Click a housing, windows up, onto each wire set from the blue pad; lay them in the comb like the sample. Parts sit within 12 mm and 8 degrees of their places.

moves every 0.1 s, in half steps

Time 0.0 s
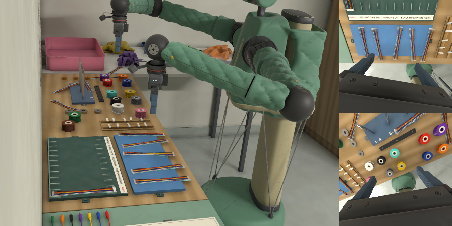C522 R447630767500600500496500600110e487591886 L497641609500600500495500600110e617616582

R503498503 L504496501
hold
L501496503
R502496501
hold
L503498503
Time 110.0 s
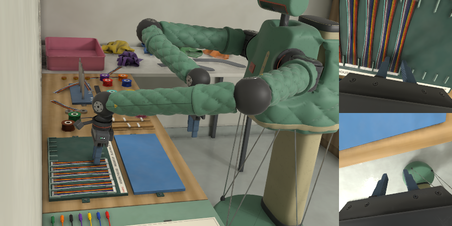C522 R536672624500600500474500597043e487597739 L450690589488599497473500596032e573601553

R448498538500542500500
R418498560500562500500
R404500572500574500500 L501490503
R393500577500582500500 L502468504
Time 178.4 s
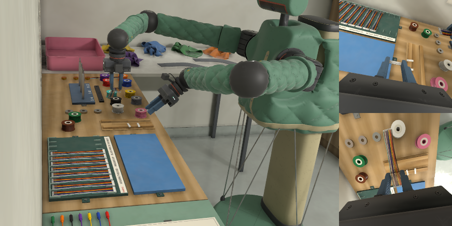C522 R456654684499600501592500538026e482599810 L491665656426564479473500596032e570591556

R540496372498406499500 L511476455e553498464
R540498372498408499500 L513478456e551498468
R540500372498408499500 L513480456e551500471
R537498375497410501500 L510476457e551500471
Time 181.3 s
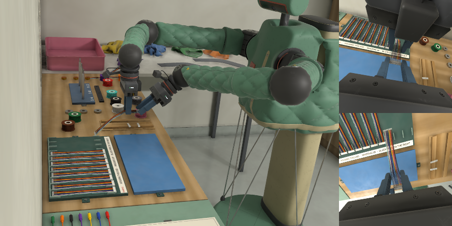C522 R473655626500600500473500596026e483601752 L483654629426565480474500597032e597588542

L499496502
L499496502
L500496500
hold
L500496500
L500498500
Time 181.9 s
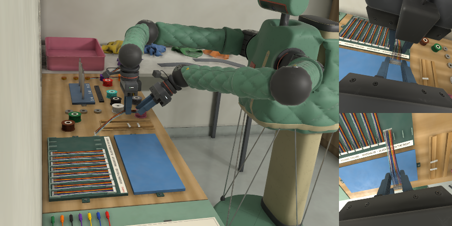C522 R473655626500600500473500596026e483601752 L483654628426565480474500597032e597588542

L501500503
hold
hold
L500496504
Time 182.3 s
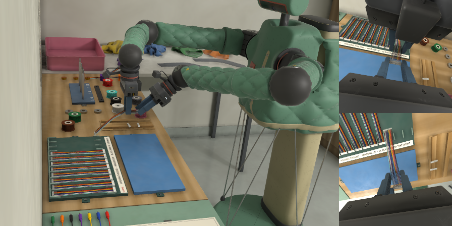C522 R473655626500600500473500596026e483601752 L483654628426565480474500597032e597588542

hold
hold
L501496503
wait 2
L499496502
L497496501500500500510
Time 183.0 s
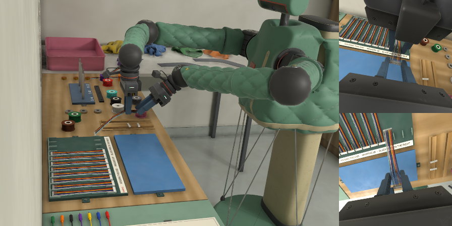C522 R473655626500600500473500596026e483601752 L482654628426565480474500597032e597588542

L497496501500500500507
hold
L501496503
L502496504
L509500505
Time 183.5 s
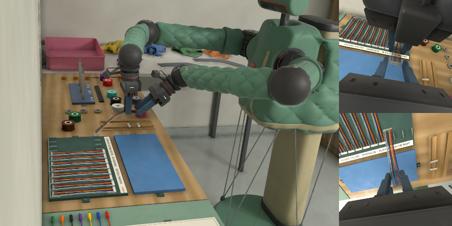C522 R473655626500600500473500596026e483601752 L482654628426565480474500597039e597588542

L517504506
L522508506
L521506508e501504498
L513504506
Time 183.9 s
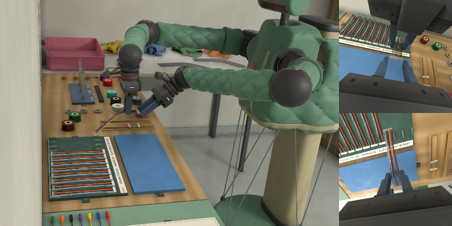C522 R473655626500600500473500596026e483601752 L485656629426565480474500597039e598589542

L507500504
hold
L502498504500500500477
hold
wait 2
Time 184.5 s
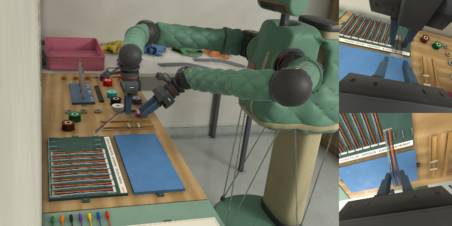C522 R473655626500600500473500596026e483602752 L486656629426565480474500597039e598589542

L502496501
hold
hold
hold
L499496502
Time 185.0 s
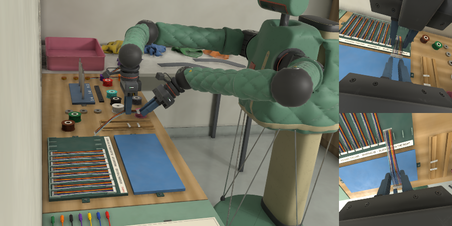C522 R473655626500600500473500596026e483602752 L486656629426565480474500597016e598589542

L494496501
L490496501
L487498499
L485496498
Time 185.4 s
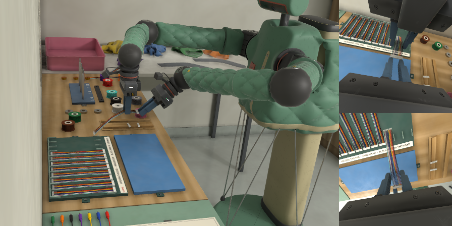C522 R472655626499600500474500596026e483601752 L484656629427565480474500597016e597589542

L485496498
L485496498
L486498496
L488496497
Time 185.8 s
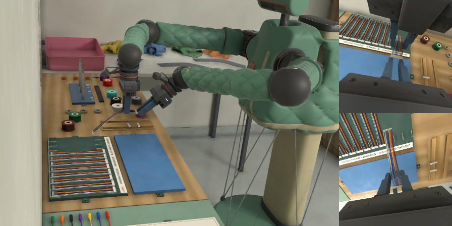C522 R471655626498600500474500596026e483601752 L483656629427565480474500597016e597589542

hold
L493496500
L499496502
L508496503
L516496505e501504498
